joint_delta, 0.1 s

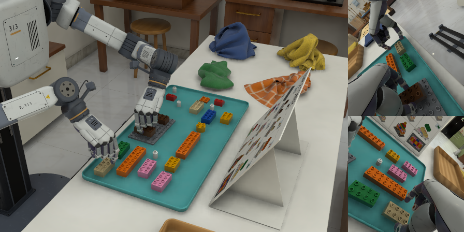R joints 68 54 -78 122 41 -79 72, 521 -191 52, 0 0 -100, 100 -4 0, 30, tips 15 15 125, 15 78 126, 6 44 74, -10 40 66, -22 39 60. L joints 58 21 -54 82 82 -79 -45, 554 9 41, 0 0 -100, 6 100 0, 16, tips 16 -24 124, 16 -65 125, 6 -45 63, -10 -43 56, -22 -42 51. Torso joints 599. Camera 1073 -1005 800, -32 78 -53, 92 39 2

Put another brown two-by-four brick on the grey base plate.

R500500500500500500500501t500500500i500500500m500499500r499500500l500499499 L496497498496496505497485t502477493i503522492m500501501r500500500l500500500
